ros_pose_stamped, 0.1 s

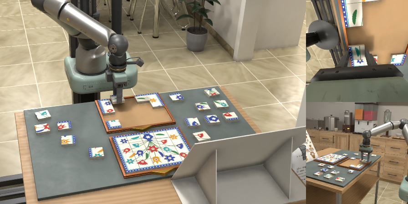R 478 21 53, 0 0 -100, 100 0 0, 48. Base. Camera 2057 -371 1069, -80 27 -54, 30 95 5
pose: {position: {x: 0.4779, y: 0.0212, z: 0.0535}, orientation: {x: 0.707, y: 0.707, z: 0.000, w: 0.001}}
gripper: {position: 0.0481}
base: {forward: 0.0000, left: 0.0000, turn_left: 0.000}

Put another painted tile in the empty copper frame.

pose: {position: {x: 0.4779, y: 0.0212, z: 0.0471}, orientation: {x: 0.707, y: 0.707, z: 0.000, w: 0.001}}
gripper: {position: 0.0381}
